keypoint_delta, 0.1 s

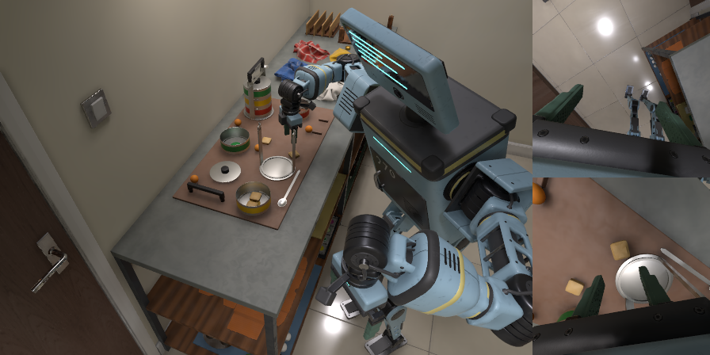R 60 956 1235, 0 100 0, 39 0 -92, 53. L 142 719 376, 0 100 0, -40 0 92, 110. Base. Camera 1077, -3 69 72, 100 4 0

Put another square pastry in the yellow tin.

R516531503497500503501500495 L500500500 B500500500
